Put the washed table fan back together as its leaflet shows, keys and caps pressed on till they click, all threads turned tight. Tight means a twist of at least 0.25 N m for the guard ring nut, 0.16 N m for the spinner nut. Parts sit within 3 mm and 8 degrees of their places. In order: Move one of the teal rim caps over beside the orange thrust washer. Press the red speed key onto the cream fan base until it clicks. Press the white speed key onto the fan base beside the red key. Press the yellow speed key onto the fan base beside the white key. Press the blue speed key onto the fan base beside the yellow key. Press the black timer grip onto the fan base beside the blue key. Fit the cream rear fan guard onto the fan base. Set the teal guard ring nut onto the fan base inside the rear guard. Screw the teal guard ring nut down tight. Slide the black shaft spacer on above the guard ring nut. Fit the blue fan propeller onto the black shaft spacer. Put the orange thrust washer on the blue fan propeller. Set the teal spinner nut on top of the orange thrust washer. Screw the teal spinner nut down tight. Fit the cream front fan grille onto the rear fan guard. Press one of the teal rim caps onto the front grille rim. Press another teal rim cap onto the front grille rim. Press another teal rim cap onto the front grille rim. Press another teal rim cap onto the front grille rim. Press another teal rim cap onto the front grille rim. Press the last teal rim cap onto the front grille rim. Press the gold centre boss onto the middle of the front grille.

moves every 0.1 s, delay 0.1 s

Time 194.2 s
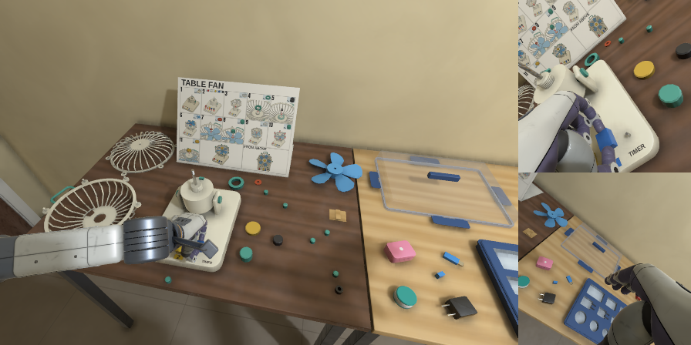C544 R623555264500600500518500598096t515488623i521606624m504606625r487607622l472604602e629556175 L463645331500600500478500402010t518471607i518437608m507455563r490457556l478458551e379585285 E510544

L494517502500498500500
L500512500
hold
L500500500t499491496
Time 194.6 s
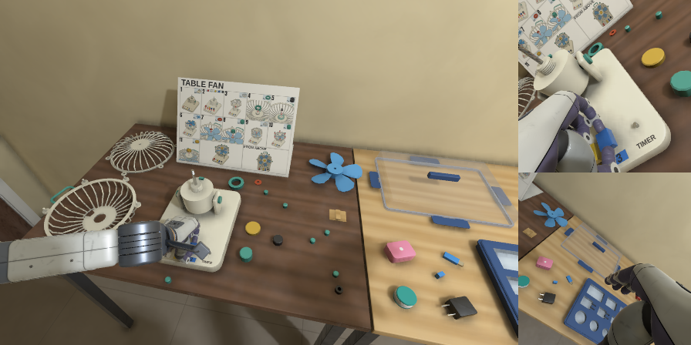C544 R623555264500600500518500598096t515488623i521606624m504606625r487607622l472604602e629556175 L460650332501600500481500402010t518471607i518437608m507455563r490457556l478458551e377583282 E510544

hold
L500500500
L500503501500503500500
L500506501500505500500
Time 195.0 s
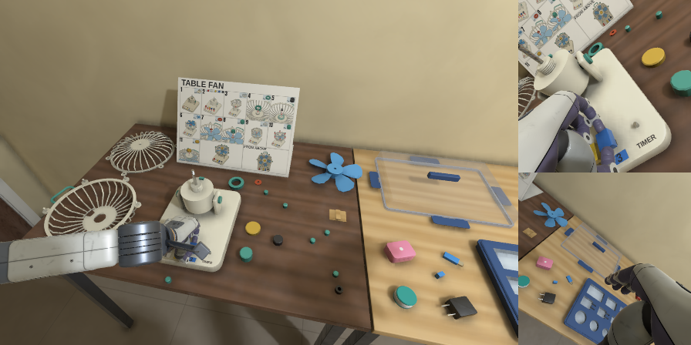C544 R623555264500600500518500598096t515488623i521606624m504606625r487607622l472604602e629556175 L460650333501600500480500402010t517471607i518437608m507455563r490457556l478458551e377583282 E510544

L500508500500505500500
L500507500
hold
L500502500
